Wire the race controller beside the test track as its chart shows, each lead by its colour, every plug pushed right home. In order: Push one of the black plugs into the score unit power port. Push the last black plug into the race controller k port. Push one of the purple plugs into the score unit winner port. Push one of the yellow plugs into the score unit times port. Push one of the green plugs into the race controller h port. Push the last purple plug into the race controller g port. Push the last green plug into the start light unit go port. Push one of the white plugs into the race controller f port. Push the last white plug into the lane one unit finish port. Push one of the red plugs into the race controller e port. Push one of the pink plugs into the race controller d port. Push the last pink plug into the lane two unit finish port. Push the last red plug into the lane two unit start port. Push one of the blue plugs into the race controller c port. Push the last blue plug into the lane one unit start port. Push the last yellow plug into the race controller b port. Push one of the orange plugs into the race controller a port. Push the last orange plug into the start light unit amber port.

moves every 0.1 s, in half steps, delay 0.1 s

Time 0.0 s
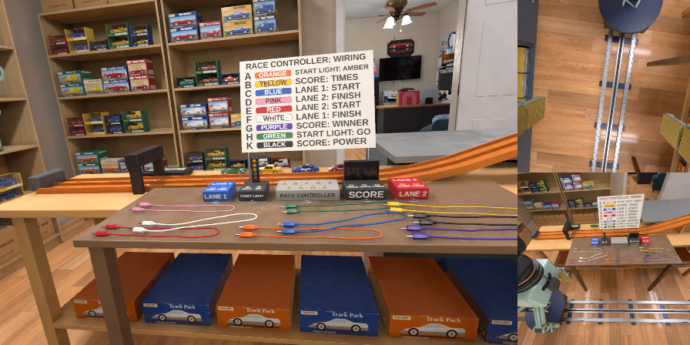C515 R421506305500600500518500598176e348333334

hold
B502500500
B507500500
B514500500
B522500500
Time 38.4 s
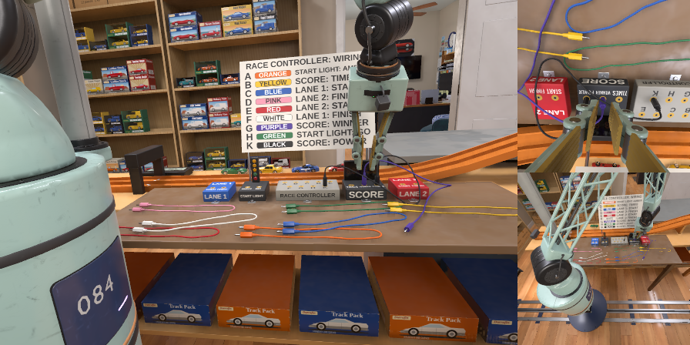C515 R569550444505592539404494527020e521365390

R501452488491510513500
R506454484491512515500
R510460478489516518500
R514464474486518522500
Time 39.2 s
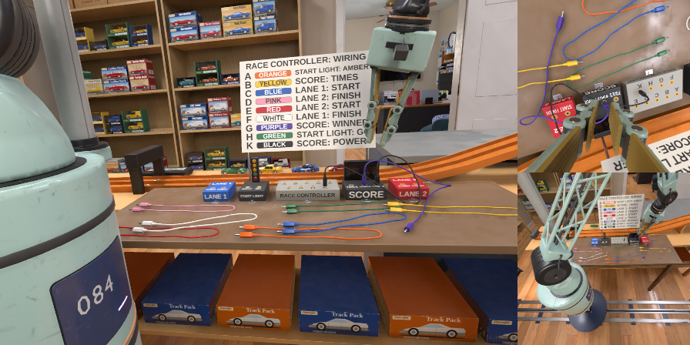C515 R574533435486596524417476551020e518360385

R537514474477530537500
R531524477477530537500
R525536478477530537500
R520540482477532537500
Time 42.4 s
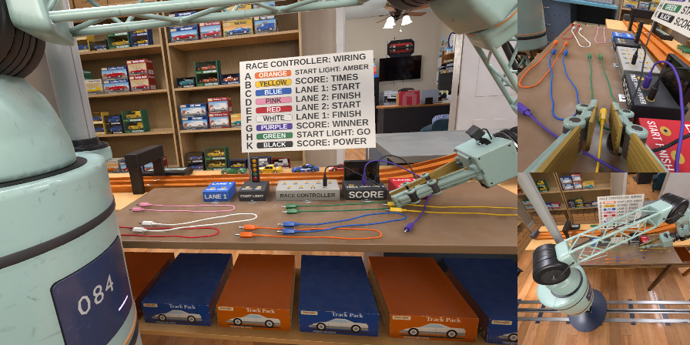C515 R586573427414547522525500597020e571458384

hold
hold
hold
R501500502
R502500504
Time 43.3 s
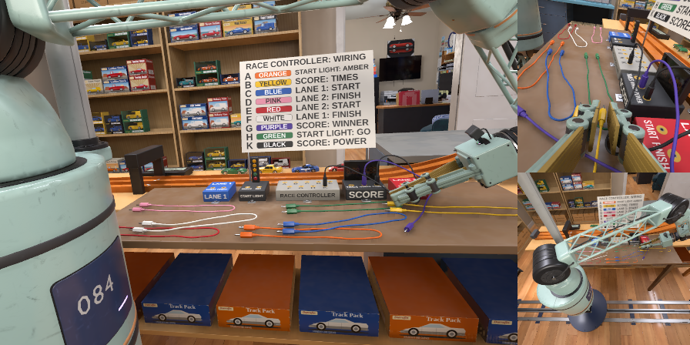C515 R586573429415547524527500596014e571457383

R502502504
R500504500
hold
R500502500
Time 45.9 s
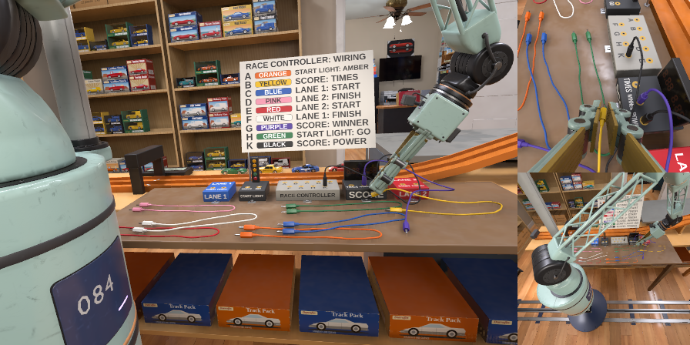C515 R573564433449584516536504593011e551404391

R466460511482488456500
R470456512484486455500
R478452510485484454500
R489452509487482453500
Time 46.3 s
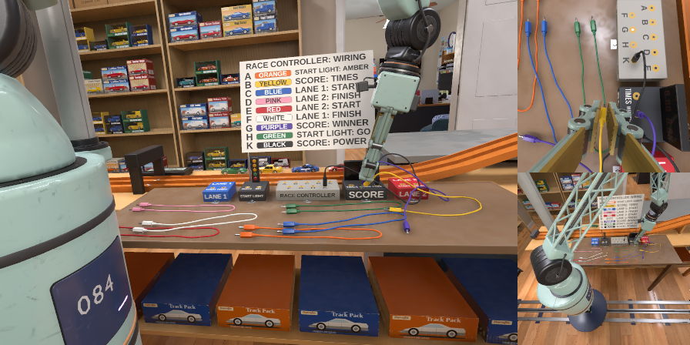C515 R566556436479598504529502596011e530378399

R499452507489482457500
R505456506490484463500
R511462504490484469500
R512462503492486473500
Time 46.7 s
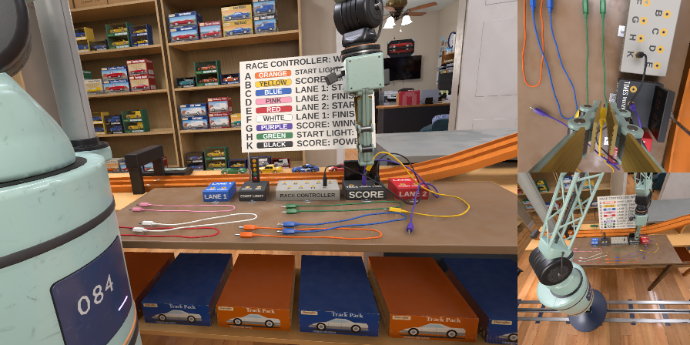C515 R566546437509600498518501598011e510362403

R514460502493486475500
R511460504494486477500
R504460505493484479500
R493468508492484482500
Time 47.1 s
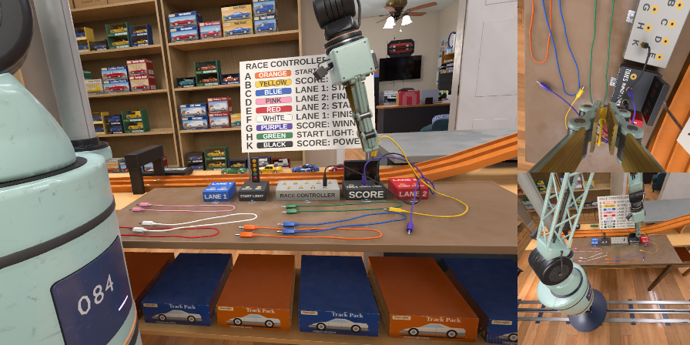C515 R568538438527596496507502600011e500355404

R477480513492482482500
R470490520492480484500
R467496528495478485500
R470504536497478488500
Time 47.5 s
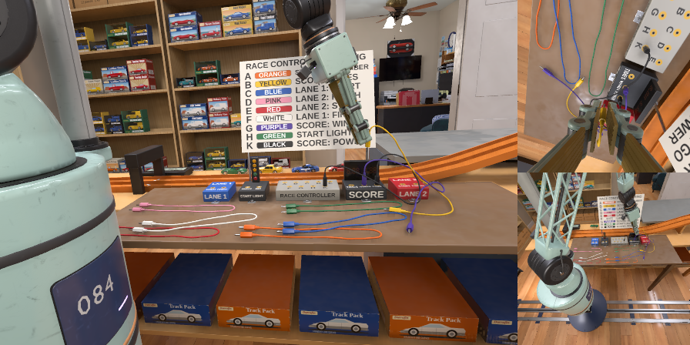C515 R563534441539592496493507599011e491351407

R476510540500478491500
R482516537503480492500
R485526529505480496500
R490534522505482497500
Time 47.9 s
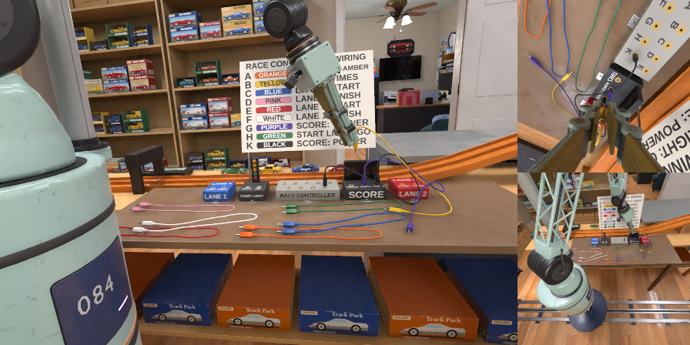C515 R557536449546589503478508597011e487352413

R496538511507486501500
R499536503509488500500
R501534497507490501500
R500526500505492502500
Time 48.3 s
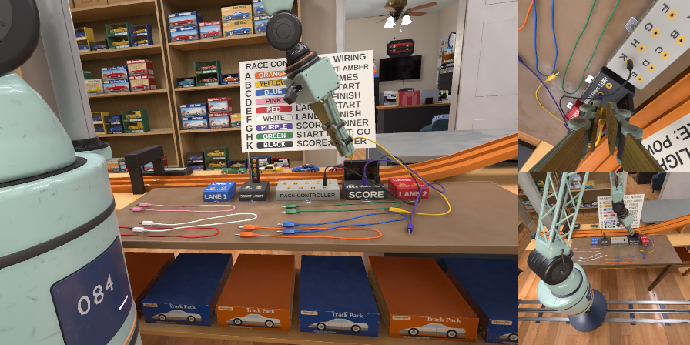C515 R557544451546588511468504595011e492357416

R500516500504494500500
R500508500
hold
hold
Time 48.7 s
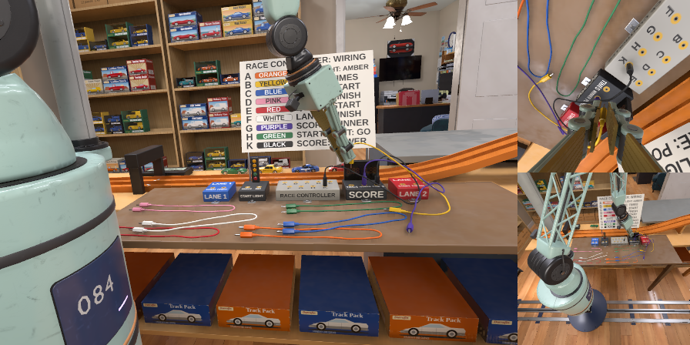C515 R556548451545588515465502594011e496359416

hold
R500512500
R500528500
R502544499501500497500
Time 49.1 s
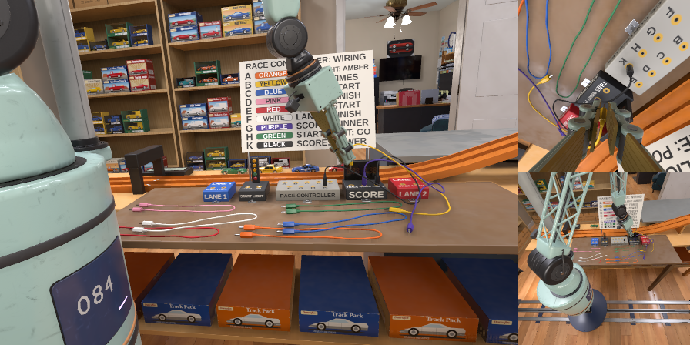C515 R556549451545588515465502594011e496360417

R500552500502500495500
R501544502
R498530501499500498500
R499518498
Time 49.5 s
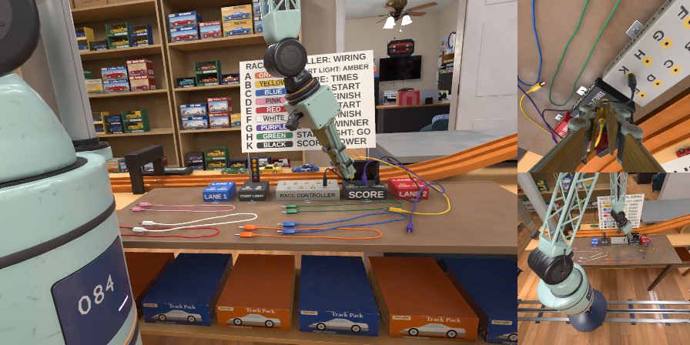C515 R557559451547587516465502594011e502369423

R500514500498500501500
R502514499
R499514498498500501500
R502520499
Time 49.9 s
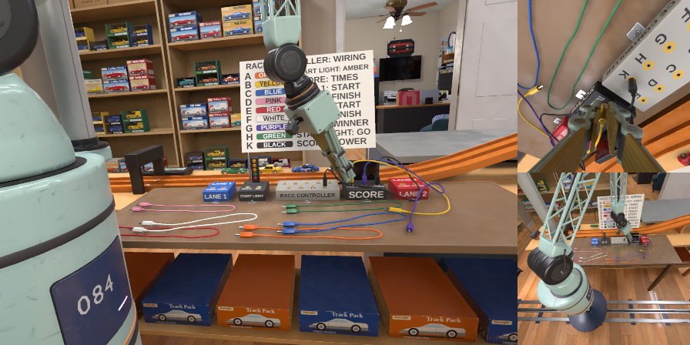C515 R557562451548587515465503594011e503371425

R500520500
R499520498496500502500
R499524498
hold
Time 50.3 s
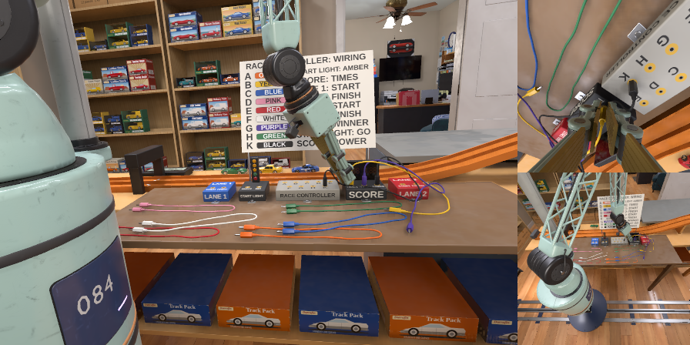C515 R557563451548586515465504594011e504373427

hold
hold
R499506498
R499500498499502503510
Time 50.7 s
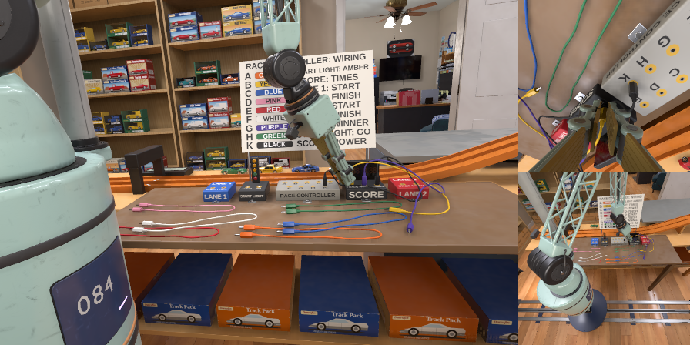C515 R557564451548586515465504594010e504374427

R499500498499502503509
hold
hold
hold
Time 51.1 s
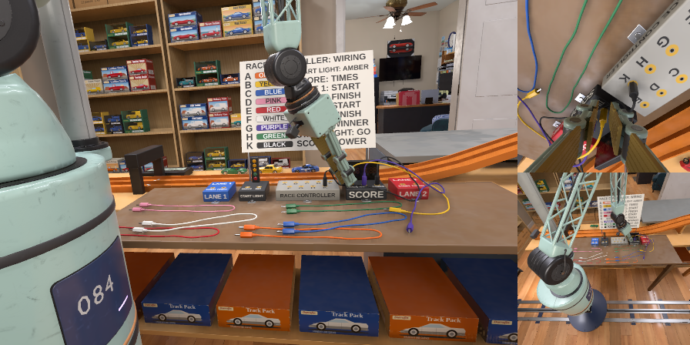C515 R557564451547587514465504594020e504374427

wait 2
R500498500
R499496498499500503500
R498488496495502504500
R497482499489506505500
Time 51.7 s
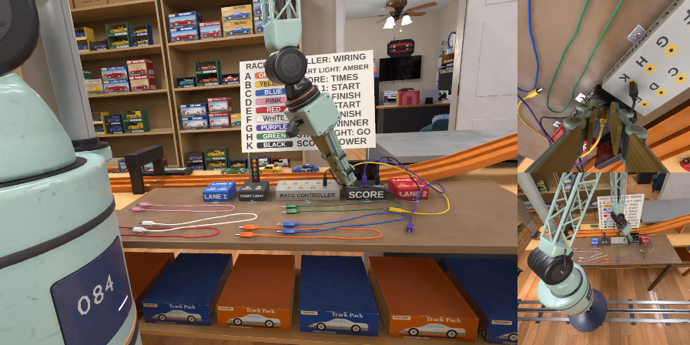C515 R556563451546588513466504594020e504373426

R498476501487506506500
R495474503488506508500
R495474503490508507500
R493474503491508504500
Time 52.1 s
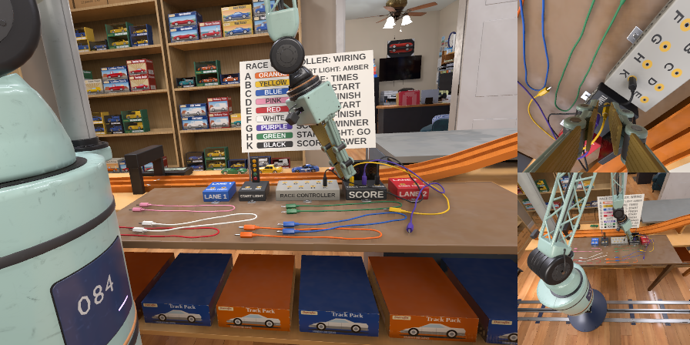C515 R556558451542590504469510595020e499368425

R496472500491508504500
R495472498494508505500
R496472500494508507500
R495470498498508510500
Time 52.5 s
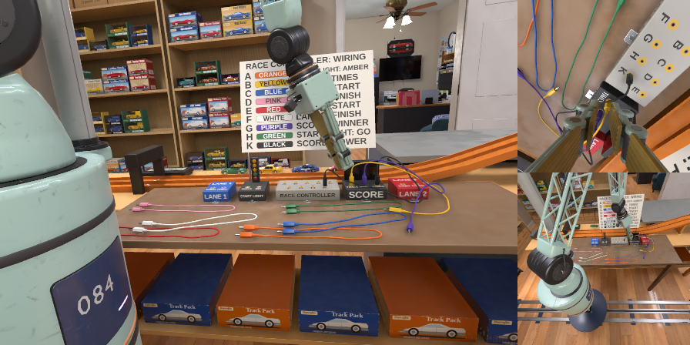C515 R555552451539592497475514596020e494364424

R495468498499510512500
R496470495501510513500
R496470495504510514500
R498470492504510514500
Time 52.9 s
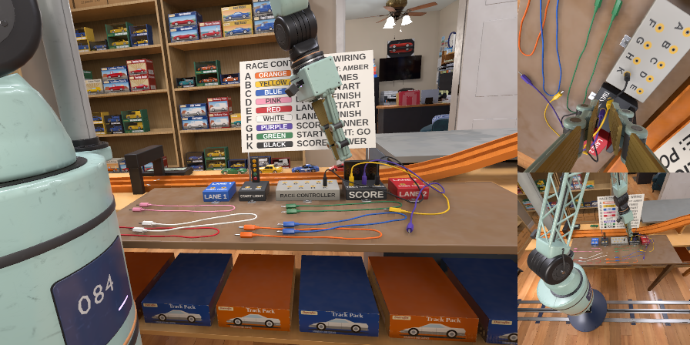C515 R554545451532595495480512597020e492359419

R498472490505512515500
R498474490504512518500
R498474486505512520500
R499480483504512522500
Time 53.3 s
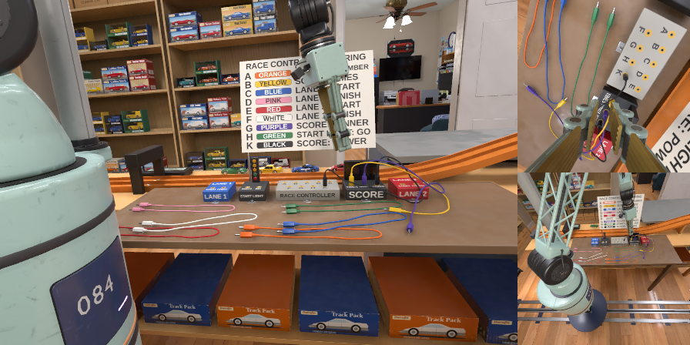C515 R553538448520598495488507599020e492354412

R500480480505512526500
R499482478504514533500
R502484475504514542500
R499486474506514550500
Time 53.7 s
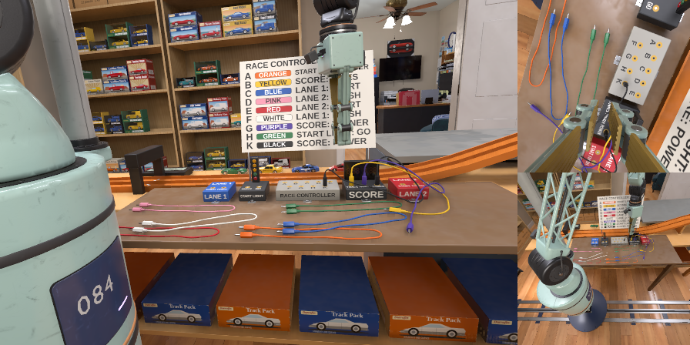C515 R553534444500600497496503600020e497353404

R494490477505512555500
R490496478504508557500
R490502478503506558500
R489504476503504558500
